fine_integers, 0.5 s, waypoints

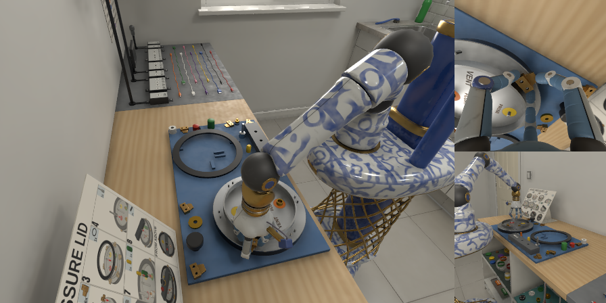R 520 261 51, 0 1 -100, 100 -3 0, 33, tips 0 -28 147, 16 9 144, -22 14 146. Base. Camera 671 573 639, -20 -74 -64, -97 24 3
52005,26066,5101,-22545,-21788,-110,3288,0,-2817,14692,1621,940,14366,-2245,1391,14647,0,0,0

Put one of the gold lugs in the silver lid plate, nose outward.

52174,26389,5594,-22519,-21854,-80,4886,0,-3355,14649,2661,1590,14565,-2925,1713,14638,31,-7,-2
